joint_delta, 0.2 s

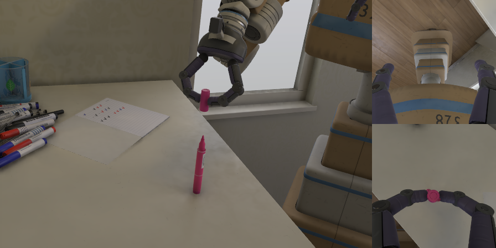R joints 38 17 -22 108 55 -107 61, 536 -309 185, 62 -1 -79, -3 -100 -1, 12, tips 0 -16 129, 0 13 130. L joints 151 -15 -106 85 -58 59 -71, 283 -33 344, 0 0 -100, 0 -100 0, 126, tips 0 75 146, 0 -74 147. Torso joints 452. Camera 1169 -72 482, -82 -35 -45, -42 90 9

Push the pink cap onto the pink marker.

R496444529450505558447488t500504498i500493497 L500500501500500500501500
